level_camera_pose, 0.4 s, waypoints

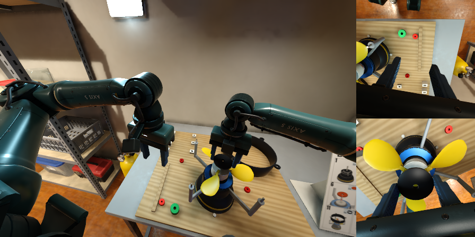R 160 350 275, 0 100 0, 89 0 -45, 63. L -69 290 236, 0 100 0, -91 0 42, 54. Base. Camera 583, 0 54 84, 100 0 0
R540588319500600500589500455063 L483573309500600500409500542054 B500500500

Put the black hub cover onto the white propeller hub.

R540588319500600500589500455053
